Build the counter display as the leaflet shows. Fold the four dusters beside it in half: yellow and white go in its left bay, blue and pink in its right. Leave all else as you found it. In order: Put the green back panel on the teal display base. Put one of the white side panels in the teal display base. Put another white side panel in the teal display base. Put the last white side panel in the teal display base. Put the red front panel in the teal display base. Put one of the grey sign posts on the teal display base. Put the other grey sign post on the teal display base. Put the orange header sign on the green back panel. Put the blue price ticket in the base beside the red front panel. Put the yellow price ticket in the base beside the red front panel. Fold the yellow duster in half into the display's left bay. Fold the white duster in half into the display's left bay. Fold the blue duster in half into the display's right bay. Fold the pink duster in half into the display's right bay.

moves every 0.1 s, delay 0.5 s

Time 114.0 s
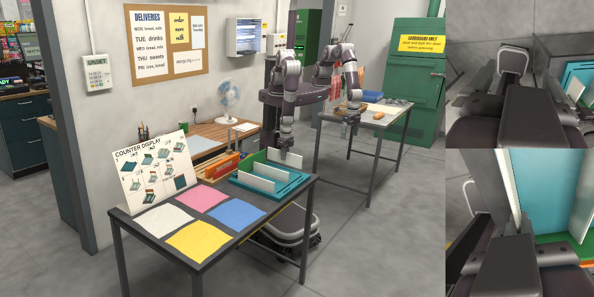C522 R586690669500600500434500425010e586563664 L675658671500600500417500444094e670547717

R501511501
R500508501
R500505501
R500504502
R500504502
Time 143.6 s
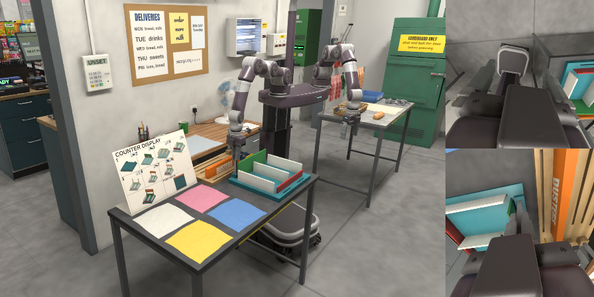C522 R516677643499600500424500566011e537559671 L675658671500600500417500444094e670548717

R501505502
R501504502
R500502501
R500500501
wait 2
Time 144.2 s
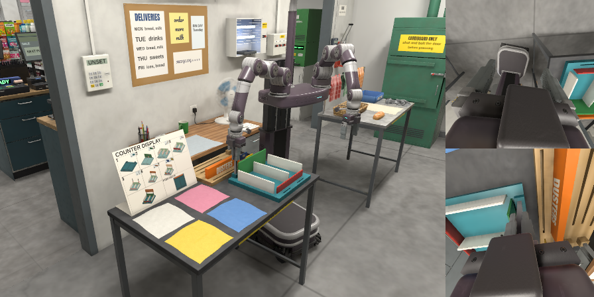C522 R515678643500600500424500566011e537560671 L675658671500600500417500444094e670548717

R500502501
R500505501
R500507501
R500510501
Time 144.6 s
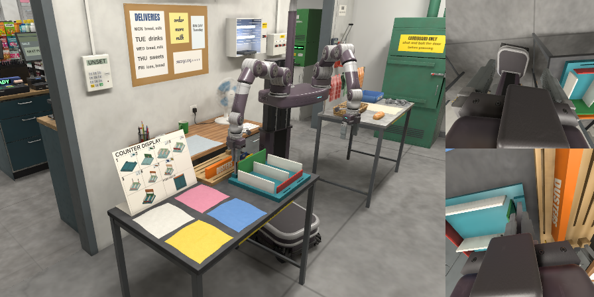C522 R516679643500600500424500566011e537562670 L675658671500600500417500444094e670548717

hold
hold
R501508502
R501505502
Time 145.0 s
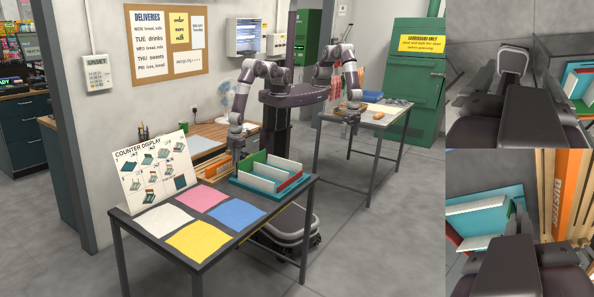C522 R516679643500600500424500566011e537562670 L675658671500600499417500444094e670548717

R501502502
R500500501500500500510
R501500502500500500508
hold
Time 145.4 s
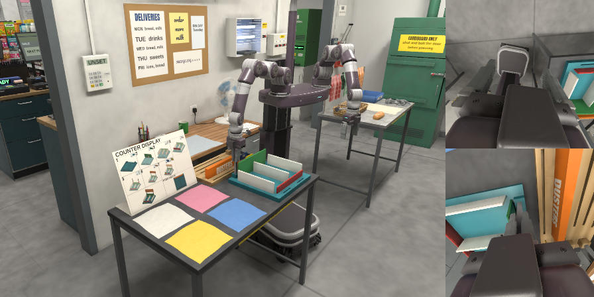C522 R515679643500600500424500566011e537563670 L675658671500600499417500444094e670548717

R501498502
hold
hold
hold
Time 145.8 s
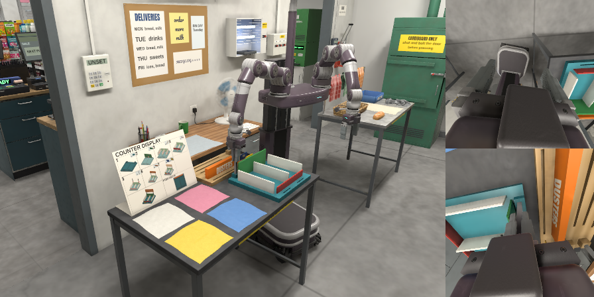C522 R515680643500600500424500566016e537562671 L675658671500600500417500444094e670548717

hold
hold
hold
hold
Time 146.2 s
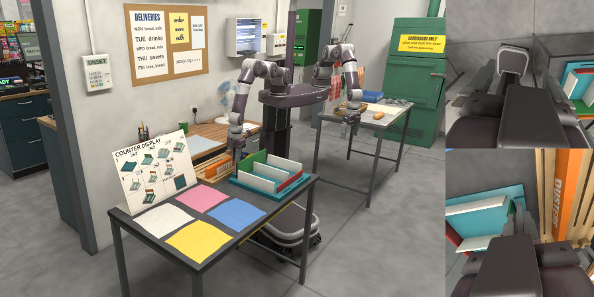C522 R516680643499600500424500566019e537562671 L675658671500600500417500444094e670548717

hold
hold
hold
R500498501
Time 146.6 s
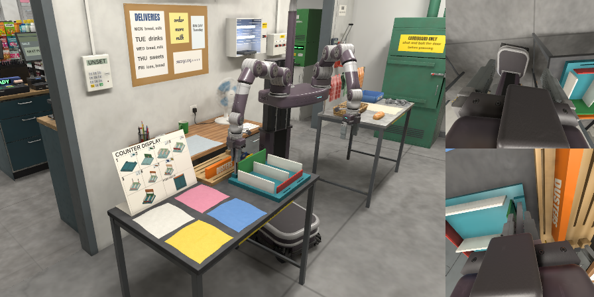C522 R516680643499600500424500566019e537562670 L675658671500600500417500444094e670548717

R500494501
R500488501
R501479502
R501470502
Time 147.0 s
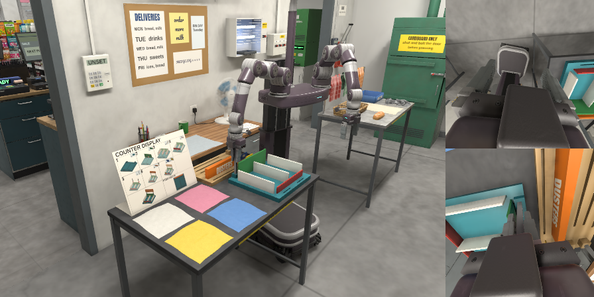C522 R516680643499600500424500566019e537562671 L675658671500600500417500444094e670548717

R500461501
R500457503500500500511
R499460511
R498467521
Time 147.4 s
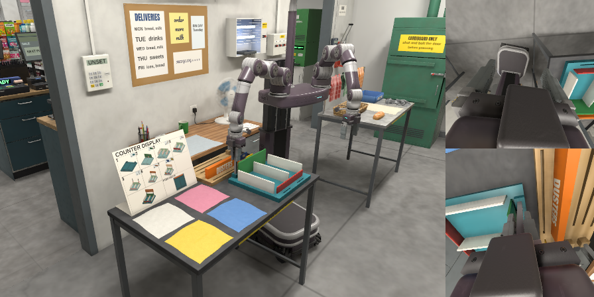C522 R515677643499600499424500566019e537560671 L675658671500600500417500444094e670548717

R496480534
R496492545
R496498549
R496498550
